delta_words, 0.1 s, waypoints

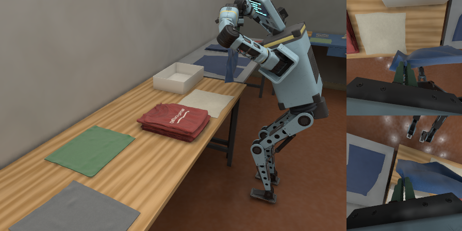R 462 429 2024, 0 100 -1, 6 -1 -100, 6. L 359 434 1810, 0 100 0, 68 0 74, 6. Base. Camera 813, 0 47 88, 100 0 0

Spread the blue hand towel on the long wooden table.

R left 1 down 1 away 1 tipaway 0 close 1 L left 1 down 1 tipaway 0 close 1 B495511501
